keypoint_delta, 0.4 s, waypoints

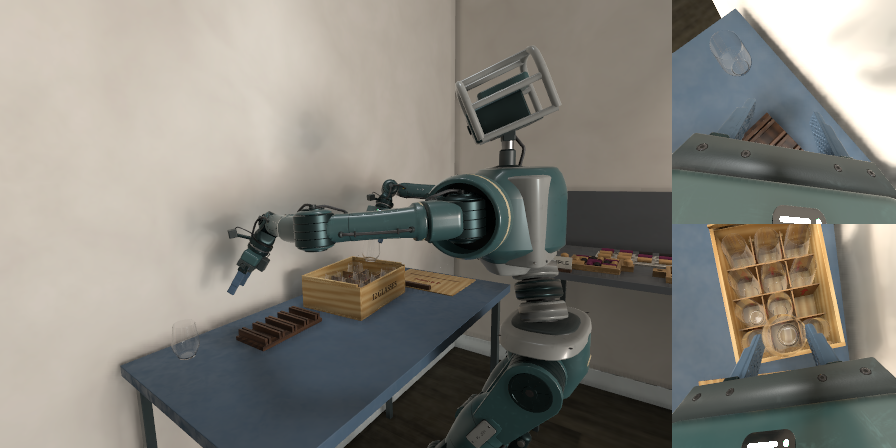R 129 272 1400, -37 87 -33, -80 -13 58, 58. L -300 327 1044, -54 84 2, 7 2 100, 76. Base. Camera 1281, -1 15 99, 100 4 0

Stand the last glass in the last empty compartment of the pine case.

R500500500496499504505501497 L397538401463486472507490474 B500500500
